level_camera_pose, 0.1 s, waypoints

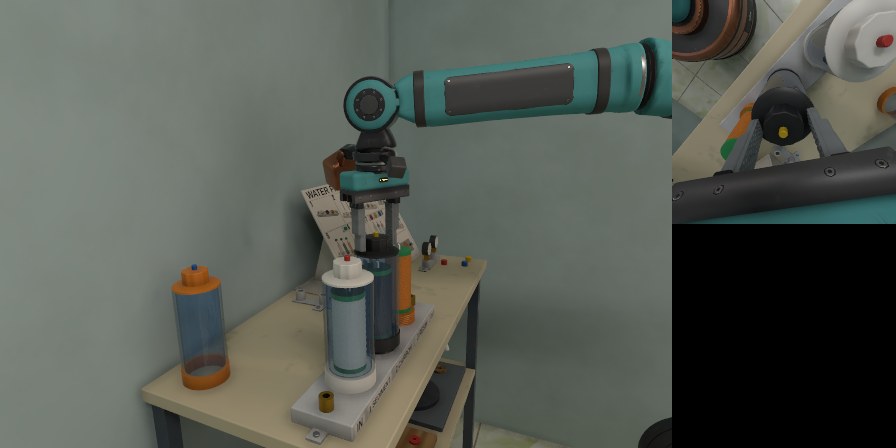R 62 197 710, 1 100 0, -86 1 -51, 54. Camera 421, -1 23 97, 100 3 0
R515549427501600500414501449054

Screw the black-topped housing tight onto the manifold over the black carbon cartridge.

R516549428500600500502500400054
